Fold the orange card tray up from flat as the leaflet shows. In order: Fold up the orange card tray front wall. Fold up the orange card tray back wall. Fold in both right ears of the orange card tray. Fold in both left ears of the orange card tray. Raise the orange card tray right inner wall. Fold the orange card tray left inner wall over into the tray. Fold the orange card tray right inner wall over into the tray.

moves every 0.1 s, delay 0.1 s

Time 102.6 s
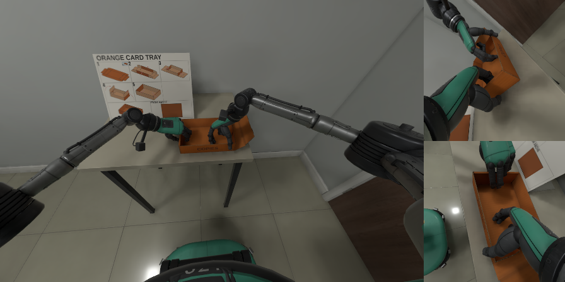C549 R512616345513593467423531556073t515503625i524592625m506591625r490540566l479539560e590557297 L469619355514594530402519488021t515470623i524434625m507433625r490460560l478459555e403573266

R504502496m500511501 Lt499508502i500499500r500500509l501501503
R504490495t500503500i500496500m500501501 Lt500508502r500499510
R505474497498497501500t500510500i500489500m501490500 Lt500508502r500498510l500500502
R507462502502495505500t500514500i500487500m500491499 Lr499497510l500500501
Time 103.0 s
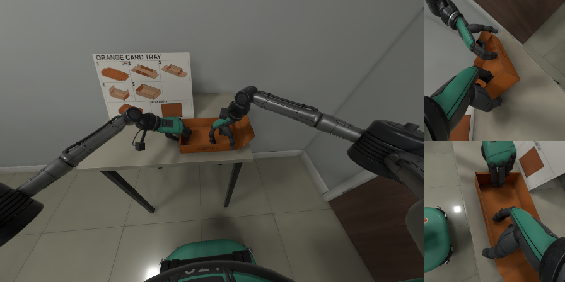C550 R513612343515592465423533555075t515503624i524590625m506596626r490540566l479539560e591556296 L469618355514594530403519488025t515473624i524433625m507433625r490461565l479461559e403573266

R511469507504493509500t500512500i500487500m500491499
R515481513506490512500t500509500i500495500m500490499 Lt500506501
R517488517507489513500t500503500i500495500m500488500e516498489 Lr500498506
R518490518508490513500t500502500m500495500 Lt501505500
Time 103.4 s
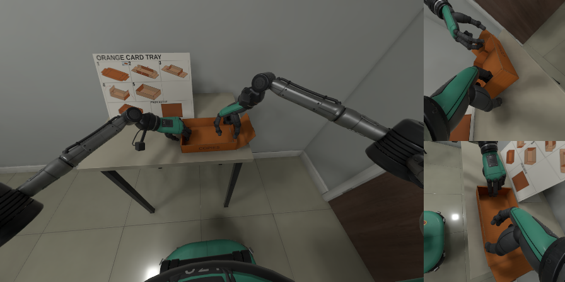C549 R518600347504596474413517547047t515517624i524577625m506581625r490540566l479539560e598553293 L469618355515594530403519488027t514475625i524433625m507433625r490460569l478461560e403573266

R518490517508490513500t500502500m500495500 Lr500498505
R519491516507490513500t500506499i500497500m500497499r500500499l500500499
R524495515507490514500t500501500i500499500m500498500r499500500l499500500 Lr500498504
R529500513508490514500t500504500i500497500m500498500l500500499 Lt502503500
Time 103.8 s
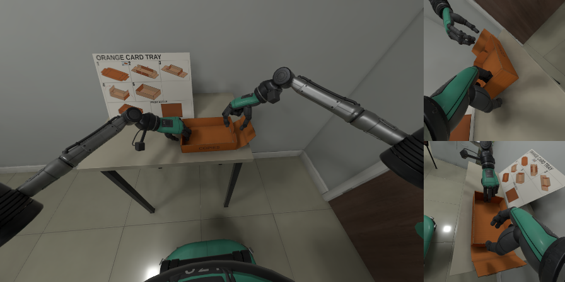C549 R525595354488598485406494533039t515521624i524574625m506575625r490540566l479539559e603554289 L469618355515594531403519488028t514476624i524433625m507433625r490459569l478461560e403573266

R534504510508489513500t500498500i500501500m500500501l500500501 Lr500499503
R538506509508489513500t500499500 Lt502502501
R540508509508489513500 Lt503501501
R540509509508490513500 Lr500500503
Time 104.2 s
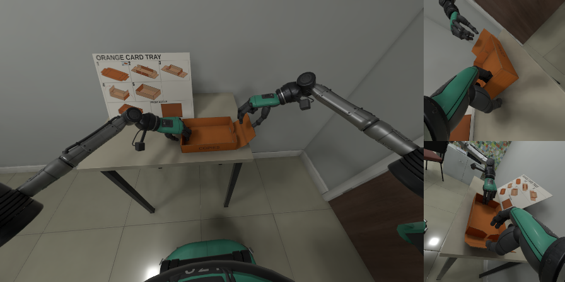C549 R540596358469595493406471516039t515520624i524574625m506575626r490540566l479539560e607558284 L469618355514594531403519488028t514476624i524433625m507433625r490459568l478461560e403573266

R538509509507490513500e494505503 Lt503500501
R535513508507490513500e488505510 Lr500500502
R520527506505492514500e480513513
R505539504502496514500e472518515 Lt504499500
